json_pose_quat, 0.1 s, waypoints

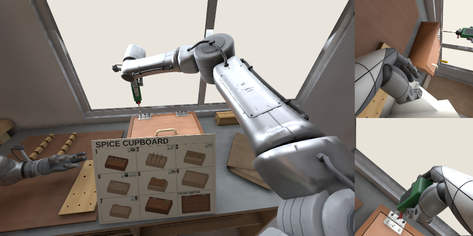R 869 -148 265, 1 3 -100, 98 -18 1, 36, tips 15 27 134, 27 78 135, 9 80 135, -11 46 60. L 647 160 136, -46 -82 33, -48 54 69, 24, tips 15 -30 134, 26 -70 135, 6 -70 136, -11 -44 71. Base. Head -26 35. Camera 135 -37 593, 73 -36 -58, -44 -90 0
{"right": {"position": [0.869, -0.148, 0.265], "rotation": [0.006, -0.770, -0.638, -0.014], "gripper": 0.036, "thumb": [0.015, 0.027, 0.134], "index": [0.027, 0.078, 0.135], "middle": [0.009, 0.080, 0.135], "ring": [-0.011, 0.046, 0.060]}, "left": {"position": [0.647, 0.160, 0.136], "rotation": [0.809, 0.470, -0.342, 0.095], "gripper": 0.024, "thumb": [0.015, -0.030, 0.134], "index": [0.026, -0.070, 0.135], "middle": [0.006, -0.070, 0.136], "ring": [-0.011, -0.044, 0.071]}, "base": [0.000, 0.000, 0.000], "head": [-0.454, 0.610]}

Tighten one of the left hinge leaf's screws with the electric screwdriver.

{"right": {"position": [0.869, -0.150, 0.266], "rotation": [0.006, -0.756, -0.654, -0.014], "gripper": 0.022, "thumb": [0.019, 0.056, 0.124], "index": [0.024, 0.063, 0.132], "middle": [0.007, 0.065, 0.131], "ring": [-0.011, 0.045, 0.061]}, "left": {"position": [0.647, 0.160, 0.135], "rotation": [0.808, 0.470, -0.341, 0.095], "gripper": 0.025, "index": [0.025, -0.071, 0.135], "middle": [0.006, -0.071, 0.135], "ring": [-0.011, -0.044, 0.070]}, "base": [0.000, 0.000, -0.001], "head": [-0.461, 0.612]}
